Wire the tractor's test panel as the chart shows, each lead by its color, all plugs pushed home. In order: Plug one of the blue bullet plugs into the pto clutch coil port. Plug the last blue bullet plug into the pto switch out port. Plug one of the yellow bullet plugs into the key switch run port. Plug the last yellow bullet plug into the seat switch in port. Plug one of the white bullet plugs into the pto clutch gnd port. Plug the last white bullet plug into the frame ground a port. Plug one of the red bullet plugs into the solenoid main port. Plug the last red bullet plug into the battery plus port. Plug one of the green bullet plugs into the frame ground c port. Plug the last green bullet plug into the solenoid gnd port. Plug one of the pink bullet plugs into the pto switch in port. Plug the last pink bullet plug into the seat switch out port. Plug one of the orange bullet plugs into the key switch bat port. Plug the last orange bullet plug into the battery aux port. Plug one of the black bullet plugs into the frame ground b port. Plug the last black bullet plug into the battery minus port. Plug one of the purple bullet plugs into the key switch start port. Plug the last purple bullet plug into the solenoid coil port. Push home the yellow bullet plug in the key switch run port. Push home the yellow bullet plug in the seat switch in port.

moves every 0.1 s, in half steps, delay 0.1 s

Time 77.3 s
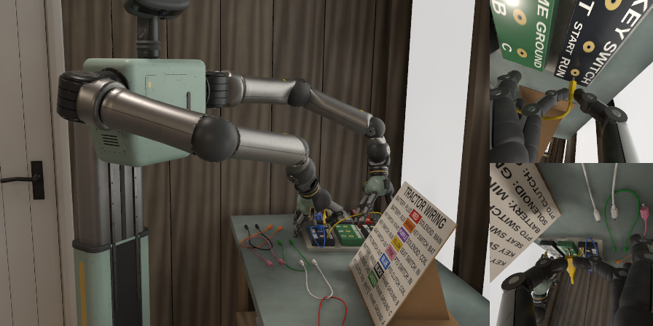C511 R557611619537577553407527525005t500486629i523586641m500509631r477586641e482538526 L610627671500594465596510527004t500512644i523422645m500490646r477420645e543524708

L497508500
L497508500
L497508500
L497506500
hold
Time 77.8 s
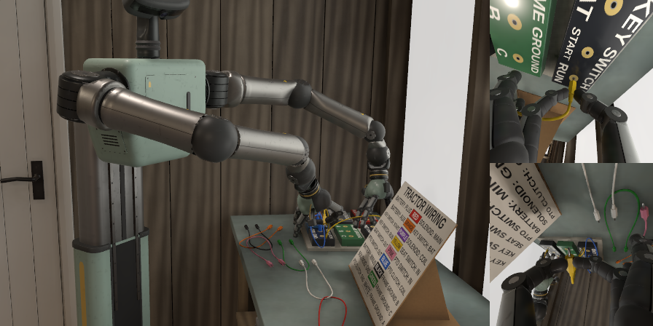C511 R557611619537577553407527525005t500486629i523586641m500509631r477586641e482538526 L610630671500594465596510527004t500512644i523422645m500490646r477420645e543525707

hold
L496506501499500498500
L496512501495500496500
L496518501
L496518501
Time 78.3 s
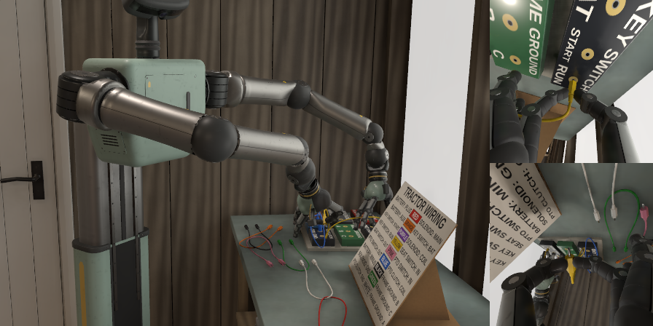C511 R557611619537577553407527525005t500486629i523586641m500509631r477586641e482538526 L610631671501593463596509526004t500512644i523422645m500490646r477420645e542526708

L497520500
L497522500
hold
hold
L496506501
L496500501
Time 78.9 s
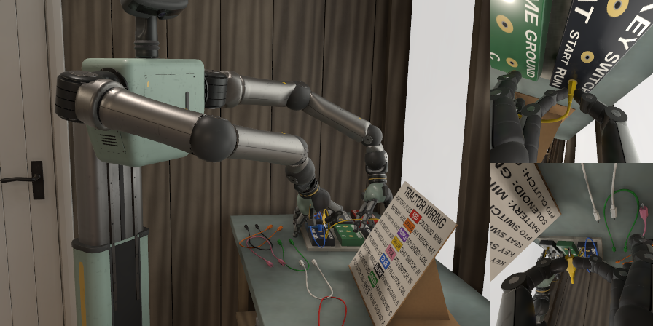C511 R557611619537577553407527525005t500486629i523586641m500509631r477586641e482538527 L610633671502593463596509526004t500511644i523422645m500490646r477420645e543527707

hold
L496500498
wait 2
Lt500474485m500539473r500499499
Lt500482491i500494497m500530482r500494496
Lt500497498i500484491m500510495r500487493
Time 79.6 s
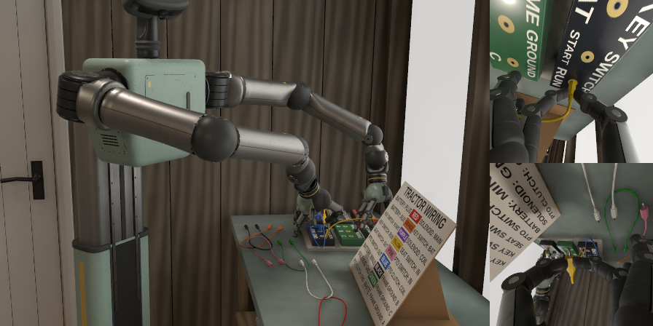C511 R557611619537577553407527525005t500486629i523586641m500509631r477586641e482538526 L610632671501593463596509526005t500512644i523419643m500489646r477417643e543526708

Lt500507501i500480488m500494500r500486492
Lt500509501i500482488m500492500r500487491
Lt500509501i500488491m500491500r500491493
Lt500506501i500494495m500494501r500496496
L496496501t500502500m500498500r500496496
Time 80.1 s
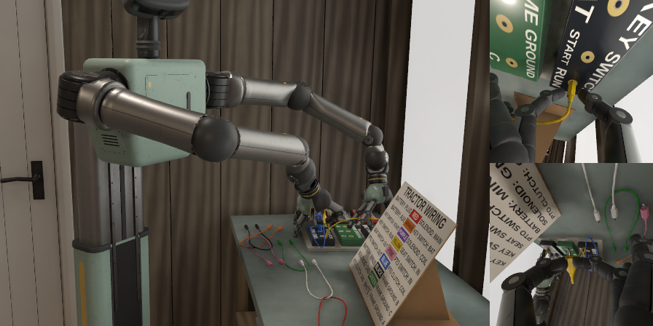C511 R557611619537577553407527525005t500486629i523586641m500509631r477586641e482538526 L610633670501593463596509526023t500521645i523398630m500481646r477403634e543527708

L494492502r500496497
L495468506t500499500m500501500
L492440513
L487412516500504500500r500496496
L481398515499512498500r500496496
